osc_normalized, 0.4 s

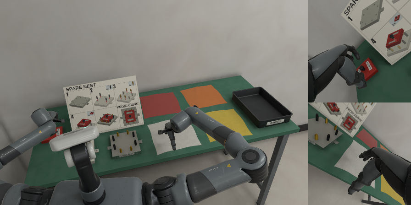R 501 -265 922, 0 0 -100, 99 17 0, 96, tips 17 -13 122, 29 106 123, 6 107 125, -18 107 121. L 633 365 942, 17 17 -97, -97 -16 -19, 29, tips 17 -16 108, 27 -78 109, 6 -43 74, -13 -40 67. Base. Camera -386 -205 1778, 82 1 -58, -2 -100 -6

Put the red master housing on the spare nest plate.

[0.000, 0.000, 0.000, 0.000, 0.000, 0.000, -1.00, 0.000, 0.000, 0.000, 0.000, 0.000, 0.000, 0.000, 0.000, 0.000, 0.000, 0.000, 0.000, 0.149, 0.205, -0.096, -0.185, 0.143, 0.187, 0.41, 0.000, 0.000, 0.000, 0.000, 0.000, 0.000, 0.000, 0.000, 0.000, 0.000, 0.000, 0.000, 0.000, 0.000, 0.000]
